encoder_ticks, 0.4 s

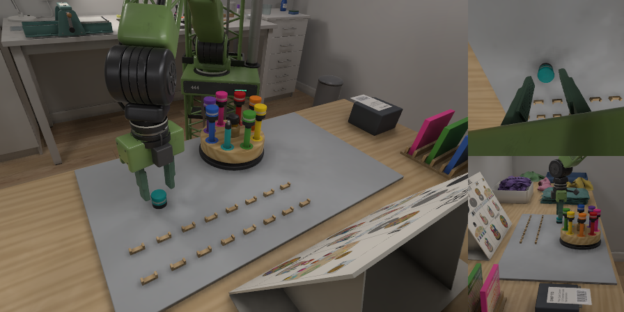R joints 3 46 87 0 47 -47, 956 -45 45, 0 0 -100, -69 72 0, 46. Torso joints 575. Base. Camera 1386 93 442, -82 3 -57, -1 100 6
2081,2568,3036,2049,2588,1514,46,575,0,0,2048

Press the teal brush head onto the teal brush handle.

2081,2585,3046,2049,2560,1514,44,575,0,0,2048
